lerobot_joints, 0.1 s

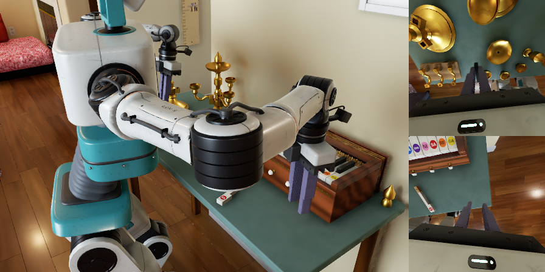R joints 115 71 -116 114 -84 85 41, 399 -350 148, 0 0 -100, 0 -100 0, 32. L joints 95 99 -100 132 -86 93 -126, 239 387 114, -16 -6 -99, 35 -94 0, 11. Torso joints 326. Base. Camera 27 -876 658, 25 84 -48, 96 -29 -2
{"right_j1.pos": 115.2, "right_j2.pos": 71.1, "right_j3.pos": -116.4, "right_j4.pos": 113.7, "right_j5.pos": -83.7, "right_j6.pos": 84.8, "right_j7.pos": 40.6, "right_grip.pos": 25, "left_j1.pos": 95.5, "left_j2.pos": 99.3, "left_j3.pos": -100.0, "left_j4.pos": 132.4, "left_j5.pos": -85.9, "left_j6.pos": 93.2, "left_j7.pos": -126.0, "left_grip.pos": 8, "t1.pos": 326.5, "forward.pos": 0.0, "left.pos": 0.0, "turn_left.pos": 0.0}

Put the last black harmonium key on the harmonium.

{"right_j1.pos": 115.2, "right_j2.pos": 71.2, "right_j3.pos": -116.5, "right_j4.pos": 113.8, "right_j5.pos": -83.7, "right_j6.pos": 84.7, "right_j7.pos": 40.6, "right_grip.pos": 25, "left_j1.pos": 96.3, "left_j2.pos": 91.5, "left_j3.pos": -97.2, "left_j4.pos": 128.2, "left_j5.pos": -81.3, "left_j6.pos": 92.6, "left_j7.pos": -107.6, "left_grip.pos": 0, "t1.pos": 326.5, "forward.pos": 0.0, "left.pos": 0.0, "turn_left.pos": 0.0}
